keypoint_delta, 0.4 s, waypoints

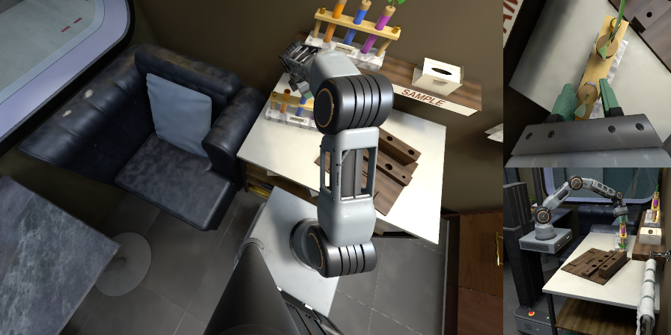R 229 527 549, 51 85 13, 25 0 -97, 40. Base. Camera 701, 0 93 37, 100 0 0

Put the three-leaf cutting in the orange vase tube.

R524409496480511506487510487
